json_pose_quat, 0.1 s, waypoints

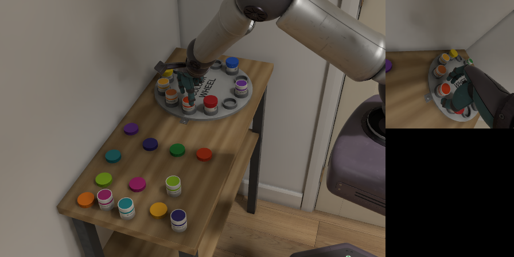R 618 -34 73, 0 0 -100, 77 -64 0, 48, tips 15 16 124, 24 78 125, 6 78 125, -10 40 66, -21 39 60. Base. Camera 11 785 848, 44 -60 -66, -83 -56 -4
{"arm": {"position": [0.618, -0.034, 0.073], "rotation": [0.000, 0.906, 0.423, -0.002], "gripper": 0.048, "thumb": [0.015, 0.016, 0.124], "index": [0.024, 0.078, 0.125], "middle": [0.006, 0.078, 0.125], "ring": [-0.010, 0.040, 0.066], "little": [-0.021, 0.039, 0.060]}, "base": [0.000, 0.000, 0.000]}

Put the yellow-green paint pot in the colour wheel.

{"arm": {"position": [0.604, -0.014, 0.083], "rotation": [0.000, 0.907, 0.422, -0.003], "gripper": 0.049, "middle": [0.006, 0.079, 0.125]}, "base": [0.000, -0.001, 0.000]}
